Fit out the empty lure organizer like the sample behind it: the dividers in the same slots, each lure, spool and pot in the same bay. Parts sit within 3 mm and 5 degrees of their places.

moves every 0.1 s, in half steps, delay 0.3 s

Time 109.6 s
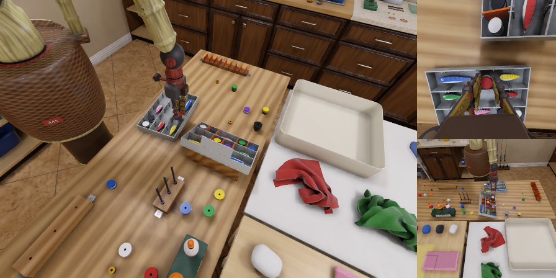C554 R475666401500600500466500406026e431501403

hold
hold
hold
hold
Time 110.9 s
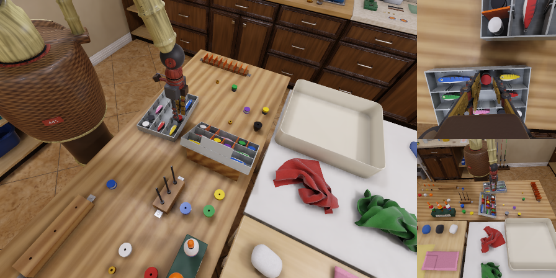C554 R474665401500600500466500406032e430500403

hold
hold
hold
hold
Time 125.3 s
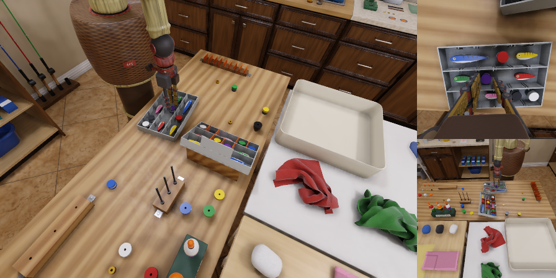C554 R464663416500600499466500406033e444496440

R602488503
R625492503
R633494507
R635494506
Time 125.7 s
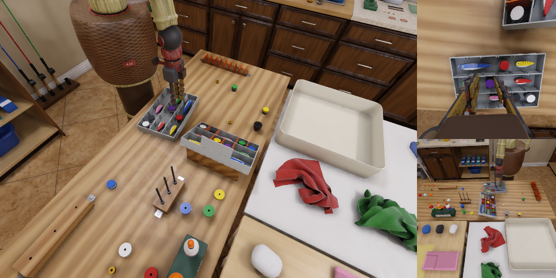C554 R472658417500600499466500406038e446492444

R635496506
R635496506
R636496504
R636496504
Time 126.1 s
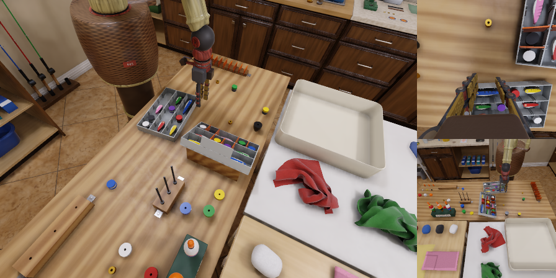C554 R502657418499600499466499406045e458497449

R636496504
R635496506
R636496504
R634498504500500497500
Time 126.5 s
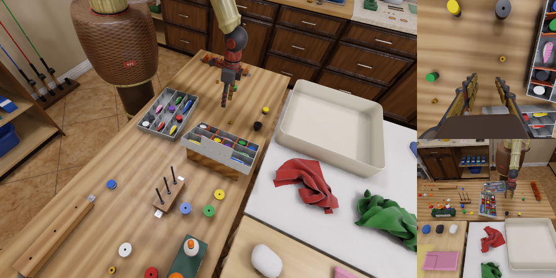C554 R531657419499600500466499406045e471506453

R632500505
R616504505
R596510505
R564516502
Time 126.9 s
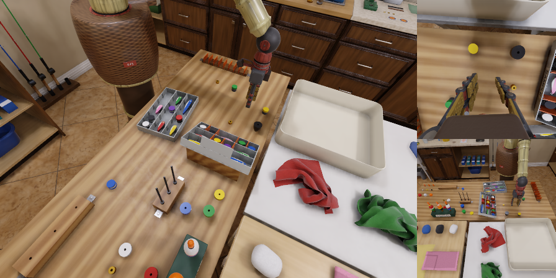C554 R559657419499600500466500406045e483521456

R534516502
R510510500
R500500500
hold
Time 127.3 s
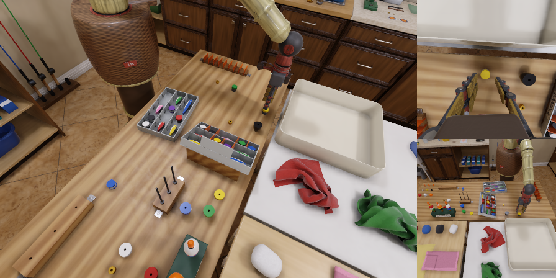C554 R577661420499600500466500406045e491541458

hold
hold
R497510502
R495524504
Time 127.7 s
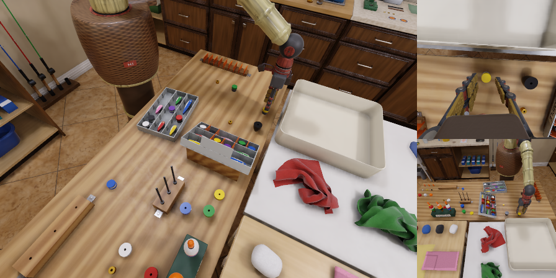C554 R579662420500600500466500406045e492544458

R494536505
R495534504
R496524501
R496514501
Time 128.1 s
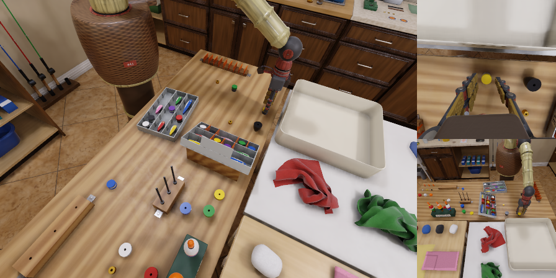C554 R578666420500600500466500406045e492546458

R496502501
hold
hold
R496494501500500500478
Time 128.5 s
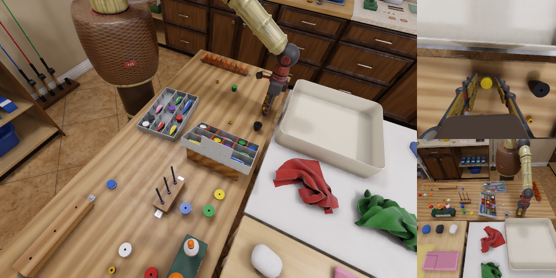C554 R579671420500600500466500406045e492552458

R496496501
hold
hold
hold
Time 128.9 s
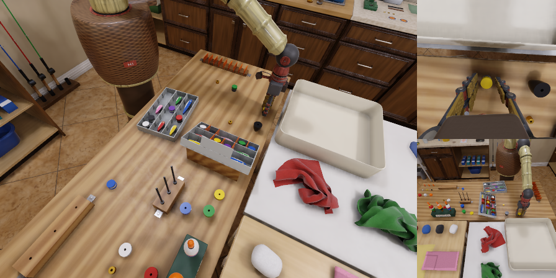C554 R579671420500600500466500406045e492552458

R495496504
hold
hold
R496496501500500500495
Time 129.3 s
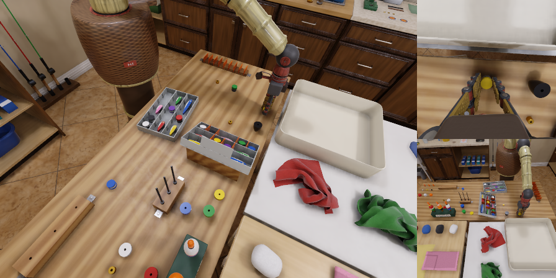C554 R579671420500600500466500406027e492552458

hold
hold
hold
hold
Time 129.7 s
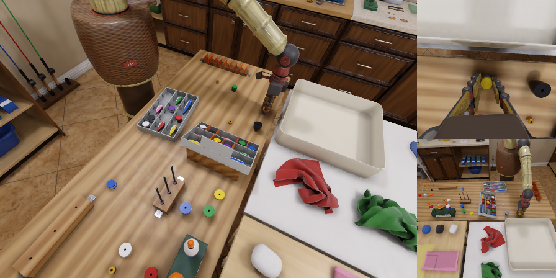C554 R579671420500600500466500406027e492553458

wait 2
R494478502
R494460502
R487440500
R472434499
R445440497
R421450492
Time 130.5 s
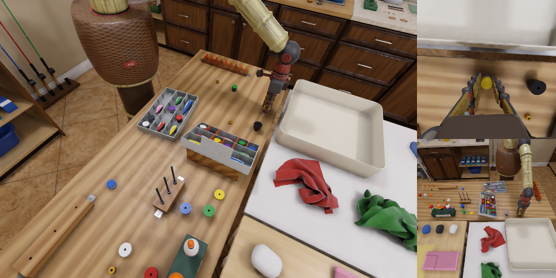C554 R579667420500600500466500406027e492549458

R392470489
R375480484
R365490484
R364494486
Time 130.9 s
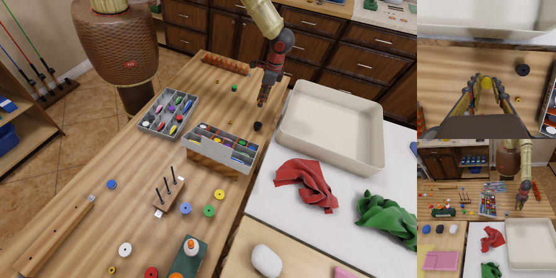C554 R567657419501600500466500406027e487530457

R364496486
R364496486
R365496484
R364498486
